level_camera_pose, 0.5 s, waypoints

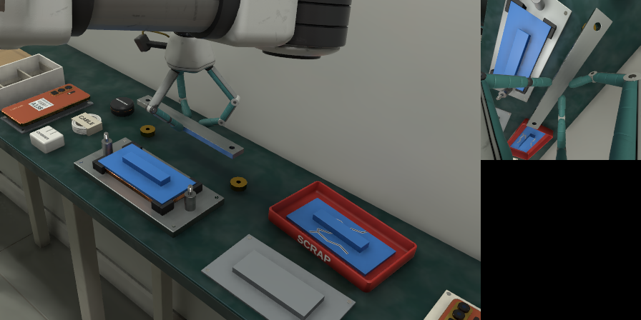R -60 565 856, 0 100 1, 66 -1 75, 32, tips 0 -24 167, 17 13 166, -18 13 167. Base. Camera 623, 3 58 81, 100 -6 0
R485641464500600501566499575032t500500500i500500500m500500500 B500500500

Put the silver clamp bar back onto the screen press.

R470641446500600500566500575018t500506498i498495498m503496498
